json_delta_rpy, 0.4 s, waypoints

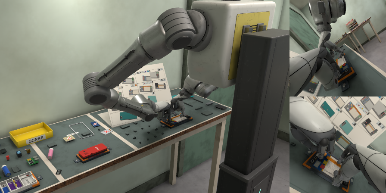R 398 -167 30, -16 1 -99, 99 -4 -16, 14, tips 16 29 122, 18 72 124, 7 47 80, -11 43 71. L 405 -96 26, -2 -43 -90, 3 90 -43, 0, tips 22 -48 87, 19 -52 135, 7 -47 80, -11 -44 71. Base. Camera -518 901 697, 69 -62 -37, -66 -75 2

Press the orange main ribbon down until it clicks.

{"right": {"position": {"x": -0.4, "y": 0.1, "z": -6.4}, "thumb": {"thumb_x": -0.4, "thumb_y": -0.2, "thumb_z": 0.0}, "index": {"index_x": -0.4, "index_y": 0.0, "index_z": -0.1}, "middle": {"middle_x": 0.0, "middle_y": 0.0, "middle_z": -0.4}, "ring": {"ring_x": 0.0, "ring_y": 0.0, "ring_z": 0.1}}, "left": {"position": {"x": -0.4, "y": 2.5, "z": -13.1}, "rotation": {"roll": 0.5, "pitch": 0.0, "yaw": 0.1}, "thumb": {"thumb_x": 0.2, "thumb_y": -0.2, "thumb_z": 0.6}, "index": {"index_x": 0.9, "index_y": 2.8, "index_z": -1.0}, "middle": {"middle_x": 0.0, "middle_y": 0.0, "middle_z": -0.1}, "ring": {"ring_x": 0.0, "ring_y": 0.6, "ring_z": 0.0}}, "base": {"forward": 0.1, "left": 0.0, "turn_left": 0.0}}
